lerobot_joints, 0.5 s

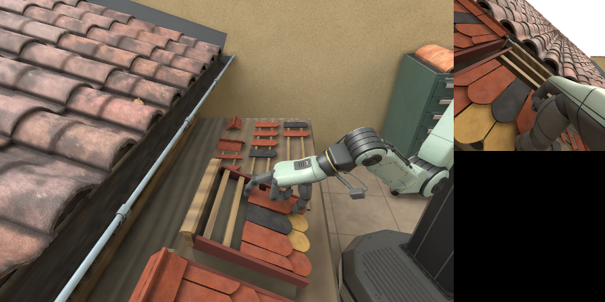R joints -12 17 115 -27 -83 22, 685 39 960, 27 -13 -95, 90 -32 30, 73, tips 18 6 148, 27 50 76, 5 145 146, -13 45 71. Torso joints 604. Base. Camera 862 491 1468, -10 -83 -55, -98 18 -10
{"j1.pos": -12.0, "j2.pos": 17.1, "j3.pos": 115.1, "j4.pos": -26.9, "j5.pos": -83.4, "j6.pos": 22.2, "grip.pos": 63, "thumb_x.pos": 18.1, "thumb_y.pos": 6.0, "thumb_z.pos": 148.2, "index_x.pos": 27.4, "index_y.pos": 50.0, "index_z.pos": 76.5, "middle_x.pos": 5.4, "middle_y.pos": 145.4, "middle_z.pos": 145.8, "ring_x.pos": -13.2, "ring_y.pos": 45.2, "ring_z.pos": 70.6, "t1.pos": 604.1, "forward.pos": 0.0, "left.pos": 0.0, "turn_left.pos": 0.0}

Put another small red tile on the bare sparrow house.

{"j1.pos": -12.0, "j2.pos": 17.1, "j3.pos": 115.0, "j4.pos": -27.0, "j5.pos": -83.4, "j6.pos": 22.2, "grip.pos": 71, "thumb_x.pos": 20.5, "thumb_y.pos": -2.1, "thumb_z.pos": 148.2, "index_x.pos": 27.5, "index_y.pos": 50.1, "index_z.pos": 76.8, "middle_x.pos": 5.4, "middle_y.pos": 149.0, "middle_z.pos": 144.7, "ring_x.pos": -13.1, "ring_y.pos": 44.7, "ring_z.pos": 71.0, "t1.pos": 604.1, "forward.pos": 0.0, "left.pos": 0.0, "turn_left.pos": 0.0}
